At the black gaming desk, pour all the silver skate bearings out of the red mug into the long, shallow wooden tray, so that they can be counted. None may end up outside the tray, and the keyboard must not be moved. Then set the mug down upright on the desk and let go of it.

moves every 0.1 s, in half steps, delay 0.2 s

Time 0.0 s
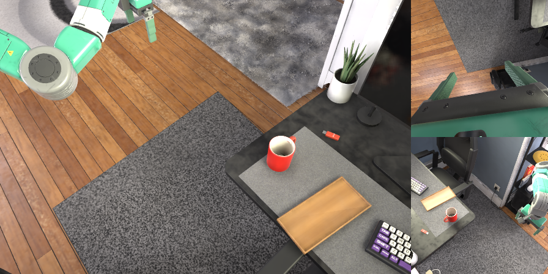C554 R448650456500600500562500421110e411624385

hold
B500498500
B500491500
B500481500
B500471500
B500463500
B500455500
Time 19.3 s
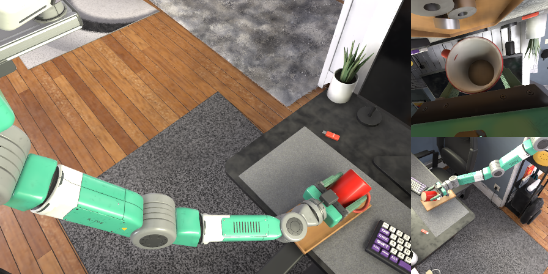C554 R594714361585506552447499585076e463682324

hold
R497494504492496497500
R495488507481490494500
R489482513467484492500
R484480517455478492500
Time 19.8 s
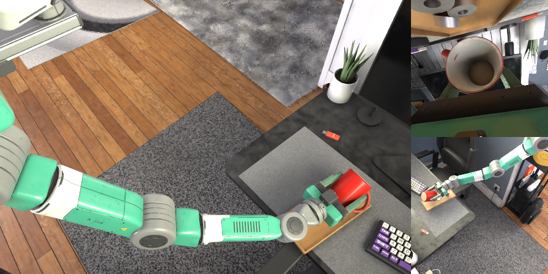C554 R594714361584507554446503584076e463682324

R476478524445474490500e491504453
R470480529440470488500
R463482533437470487500
R457486535435468488500
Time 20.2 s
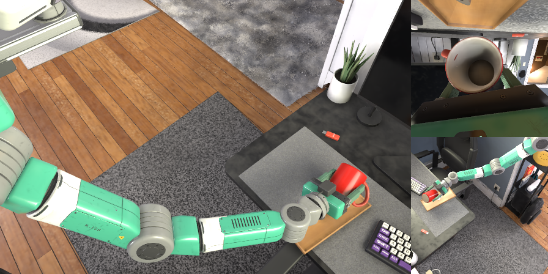C554 R591710365576521561436530570076e462683318

R455490539435470488500
R453494540435470488500
R450500544435468488500
R448502543435468488500
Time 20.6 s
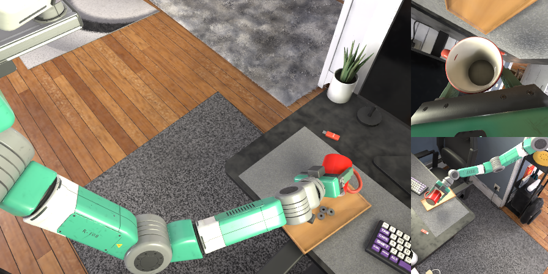C554 R581708373565545561428562532076e460683311

R448506543435468488500e510490497
R447510541434468489500e513488500
R447514541434468489500e516486505
R449516540435468488500e517488511
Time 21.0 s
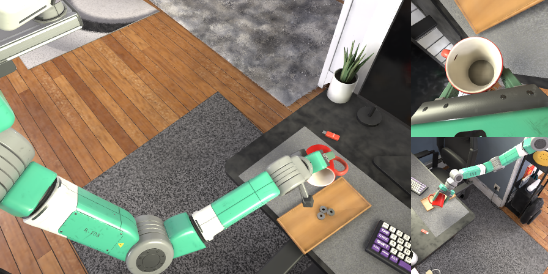C554 R572709380558563552430571493076e461683311

R449518540435468488500e521484514
R451522536433468487500e523482519
R454524533434470489500e525480523
R456528532434468489500e526478529
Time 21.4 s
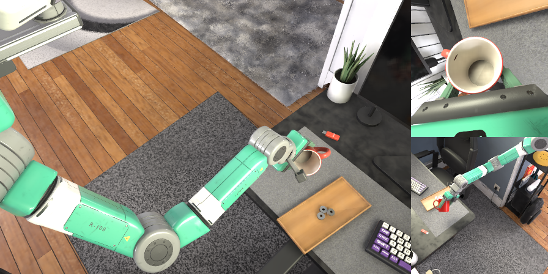C554 R561714387555578530443561445076e465679313

R460528527435468488500e525478532
R465530525435468488500e524478537
R472530519436470490500e523478540
R476530515441474490500e521480541
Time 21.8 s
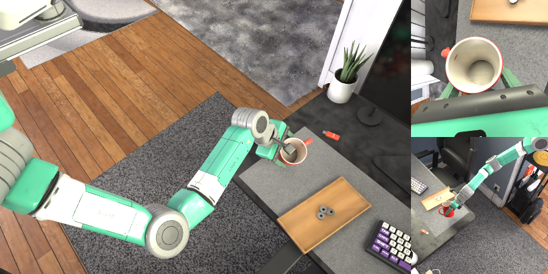C554 R554719392557582509460537416076e468676317

R484526508451478492500
R489522505465484493500
R496524500480490497500
R498528501
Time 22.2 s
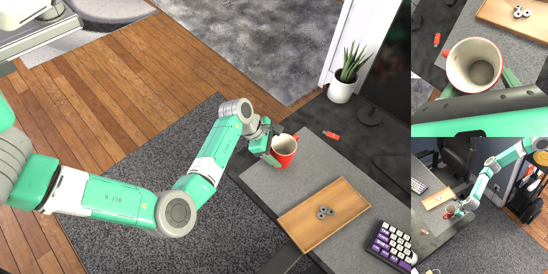C554 R550725395563577488477503403076e472672326

R500528500
R500522500
hold
R498506501
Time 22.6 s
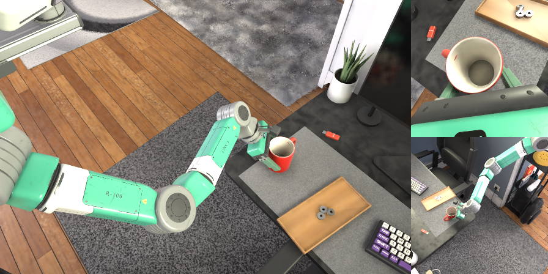C554 R550730395563576487479500402076e471673327

hold
hold
R498506501500500500534
hold
hold
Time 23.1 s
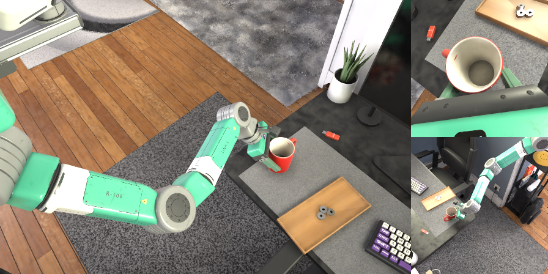C554 R550730395564576487479500402080e471673327

hold
R494492501
R482480505
R468462508e502498486
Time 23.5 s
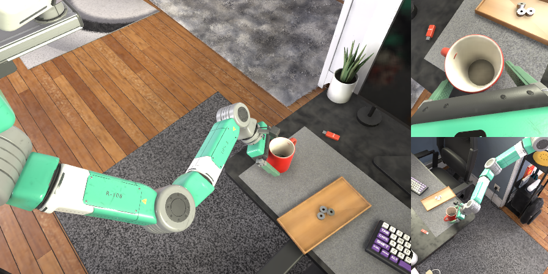C554 R549730395564576487479500402110e471674327

R455446509e502496483
R449434510
R443432511
R446436512
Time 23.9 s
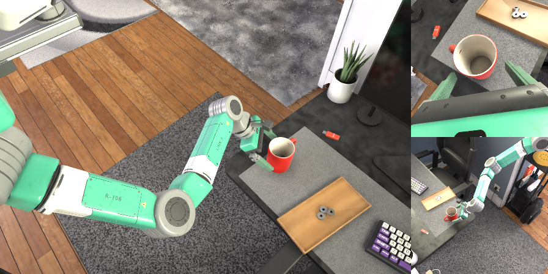C554 R542721396564576487480500402110e471673324

R449440510
R463456508
R479476504
hold
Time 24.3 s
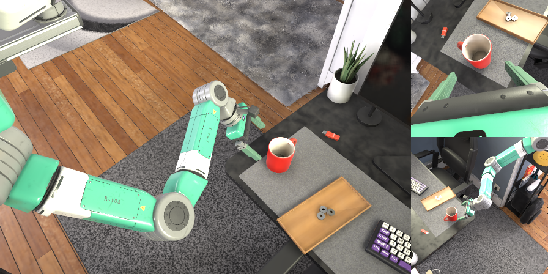C554 R532710398564576487480500402110e471674323

hold
hold
hold
hold
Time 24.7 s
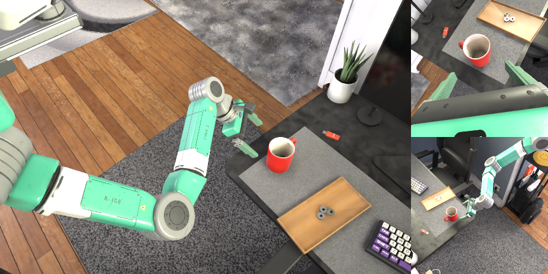C554 R531709399564576487479500402110e471674323

hold
hold
hold
hold
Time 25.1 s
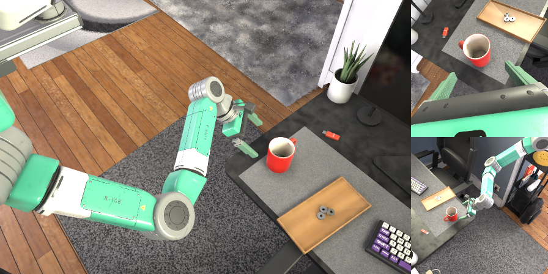C554 R531709399564576487479500402110e471674323

hold
hold
hold
hold
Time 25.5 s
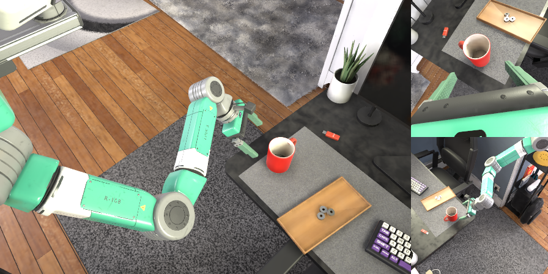C554 R531709399564576487479500402110e471674323

done
